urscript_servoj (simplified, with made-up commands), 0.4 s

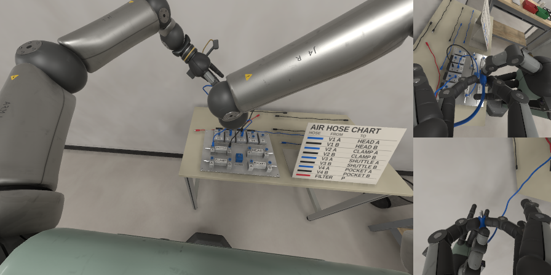R joints 129 5 -121 119 -75 -49 41, 635 -15 1265, 96 6 -26, -27 24 -93, 6, tips 0 -12 129, 23 77 145, 0 11 131, -23 77 146. L joints 104 24 -88 64 -69 47 157, 633 2 1272, -12 -74 -66, -97 -7 25, 16, tips 0 17 145, 23 -102 129, 0 -16 147, -23 -103 129. Torso joints 830. Base. Head 6 49. Camera 134 9 1553, 65 7 -76, 10 -99 0
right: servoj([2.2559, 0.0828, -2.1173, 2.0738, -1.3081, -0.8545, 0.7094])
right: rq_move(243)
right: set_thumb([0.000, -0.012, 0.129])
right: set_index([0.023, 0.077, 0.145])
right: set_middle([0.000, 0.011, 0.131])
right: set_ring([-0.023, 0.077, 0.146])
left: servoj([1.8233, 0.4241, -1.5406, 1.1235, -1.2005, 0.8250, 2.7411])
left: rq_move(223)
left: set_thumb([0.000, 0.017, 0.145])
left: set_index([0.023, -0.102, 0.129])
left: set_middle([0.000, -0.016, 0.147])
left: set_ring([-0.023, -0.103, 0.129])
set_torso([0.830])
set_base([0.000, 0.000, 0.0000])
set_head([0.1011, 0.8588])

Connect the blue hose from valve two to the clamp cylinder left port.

right: rq_move(255)
right: set_thumb([0.000, -0.005, 0.124])
right: set_index([0.023, 0.077, 0.146])
right: set_middle([0.000, 0.000, 0.124])
right: set_ring([-0.023, 0.076, 0.145])
left: rq_move(242)
left: set_thumb([0.000, 0.014, 0.144])
left: set_middle([0.000, -0.009, 0.147])
set_base([0.000, 0.000, 0.0003])
set_head([0.1025, 0.8564])
